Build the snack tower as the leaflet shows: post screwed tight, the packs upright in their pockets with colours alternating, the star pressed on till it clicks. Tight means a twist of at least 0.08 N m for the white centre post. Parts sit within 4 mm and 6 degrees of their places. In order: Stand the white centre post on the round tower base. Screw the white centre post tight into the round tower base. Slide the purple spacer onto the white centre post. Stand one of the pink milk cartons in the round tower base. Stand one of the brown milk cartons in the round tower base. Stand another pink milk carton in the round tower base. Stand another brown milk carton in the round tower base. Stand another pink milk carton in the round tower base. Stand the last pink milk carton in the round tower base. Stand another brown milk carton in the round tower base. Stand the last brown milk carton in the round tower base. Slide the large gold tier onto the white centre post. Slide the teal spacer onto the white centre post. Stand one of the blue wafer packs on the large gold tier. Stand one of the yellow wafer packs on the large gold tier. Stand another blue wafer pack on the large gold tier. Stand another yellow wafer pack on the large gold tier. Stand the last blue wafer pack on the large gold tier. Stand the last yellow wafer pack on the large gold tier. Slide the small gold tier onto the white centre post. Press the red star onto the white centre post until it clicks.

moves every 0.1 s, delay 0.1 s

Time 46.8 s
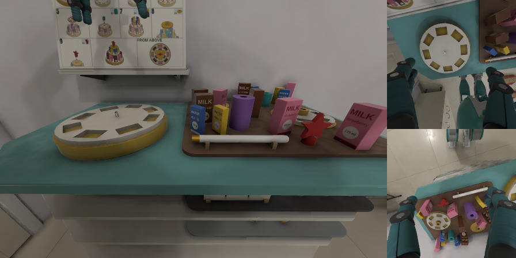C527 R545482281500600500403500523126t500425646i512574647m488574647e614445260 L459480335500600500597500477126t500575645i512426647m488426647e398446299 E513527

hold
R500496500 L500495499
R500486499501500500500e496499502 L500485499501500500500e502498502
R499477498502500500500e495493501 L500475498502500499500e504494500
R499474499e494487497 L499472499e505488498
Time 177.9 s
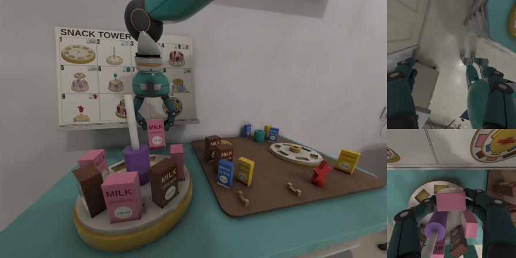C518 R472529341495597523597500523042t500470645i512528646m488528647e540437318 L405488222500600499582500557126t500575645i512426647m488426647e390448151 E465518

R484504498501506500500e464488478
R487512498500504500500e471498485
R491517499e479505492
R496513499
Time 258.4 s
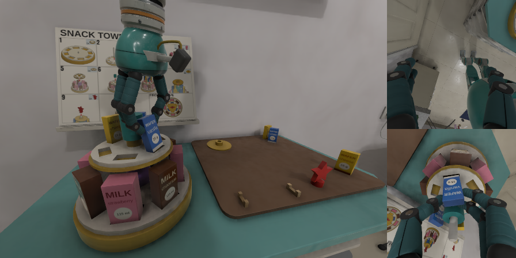C518 R477518313485597517452508412025t500479645i512526646m488516646e555436319 L405489222500600500582500557126t500575645i512426647m488426647e390448151 E465518

R507502501499500510500
R507502501499500509500
R506502500499500508500m500499500
R504504500500500506500
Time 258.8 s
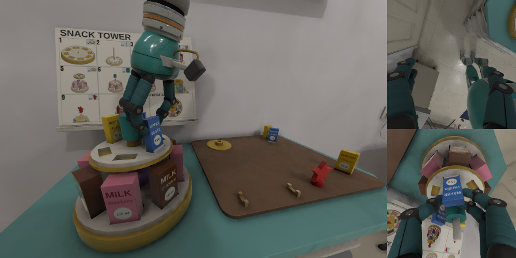C518 R479519313471594516452500412025t500479645i512526646m488517646e565438320 L405489222500600500582500557126t500575645i512426647m488426647e390448151 E465518

R502505500
R501503500
hold
hold
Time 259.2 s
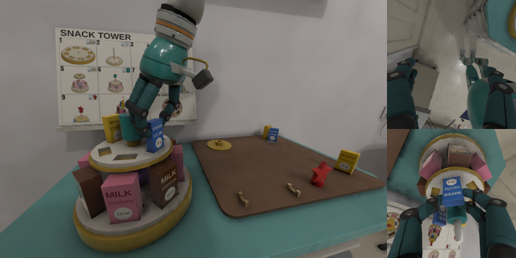C518 R481520313466593516452497412025t500479645i512526646m488516646e569440320 L405489222500600500582500557126t500575645i512426647m488426647e390448151 E465518

Rt500508498i500486496
Rt500504499i500494498
Rt500499500i500501500m500501500
Rt500498500i500502500m500502500
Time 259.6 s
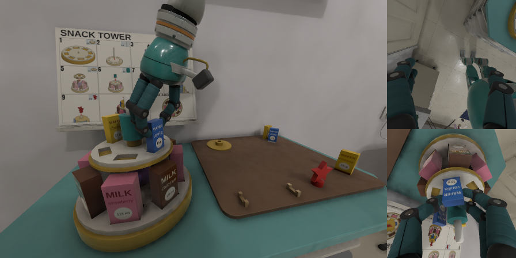C518 R481520313466593516452497412025t500479645i512527646m488516646e569440320 L405489222500600500582500557126t500575645i512426647m488426647e390448151 E465518

Rt500497500i500502500m500504500
R500501500t500496500i500503500m500505500
Rt500494500i500505500m500510500
Ri500503500
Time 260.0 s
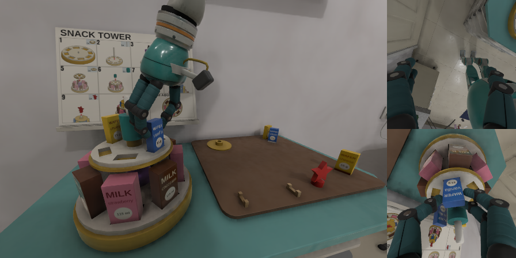C518 R481520313466593516452497412033t500475645i512530646m488521646e569440320 L405489222500600500582500557126t500575645i512426647m488426647e390448151 E465518

Ri500500501m500506501
Rt500498501i500497501m500503501
Ri500497500
R500491501t500499500
